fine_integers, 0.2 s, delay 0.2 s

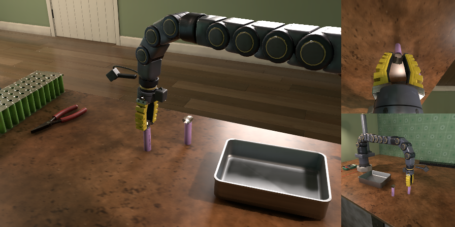R 603 -145 86, 10 -2 -100, -5 -100 1, 22. Camera 237 513 486, 37 -81 -45, -91 -42 0
60276,-14454,8589,31232,-799,1528,2166

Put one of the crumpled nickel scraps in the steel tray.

60271,-14450,11552,31226,-777,1543,1734
